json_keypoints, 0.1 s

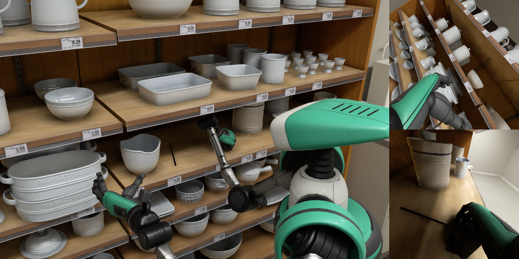R 368 -585 -1, 23 -41 -88, -88 -47 -1, 13, tips 17 27 106, 18 67 107, 6 44 74, -10 40 66, -22 39 60. L 542 97 211, 25 -95 17, -97 -25 2, 96, tips 15 12 123, 21 -106 124, 4 -106 125, -13 -107 122, -28 -104 102. Camera 146 952 760, 20 -89 -40, -97 -22 1
{"right": {"points": [340.1, -536.4, 105.5, 382.2, -577.3, -0.4, 353.4, -592.8, -0.8], "thumb": [16.9, 27.3, 106.4], "index": [17.6, 66.5, 107.2], "middle": [6.0, 43.7, 74.2], "ring": [-9.9, 40.5, 65.8], "little": [-21.7, 38.9, 59.7]}, "left": {"points": [512.5, 211.9, 191.0, 486.2, 83.0, 212.7, 598.5, 111.8, 210.0], "thumb": [15.0, 12.0, 123.1], "index": [21.1, -105.6, 124.2], "middle": [4.0, -106.2, 125.3], "ring": [-12.6, -106.9, 121.5], "little": [-28.2, -104.4, 102.2]}}

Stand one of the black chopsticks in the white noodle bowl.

{"right": {"points": [341.6, -538.8, 101.4, 383.5, -579.1, -4.8, 354.6, -594.7, -5.2], "thumb": [17.2, 27.3, 105.6], "middle": [6.0, 43.7, 74.3], "ring": [-10.0, 40.7, 65.9], "little": [-21.5, 38.9, 59.7]}, "left": {"points": [512.4, 211.7, 191.1, 486.1, 82.9, 212.7, 598.4, 111.7, 210.2]}}
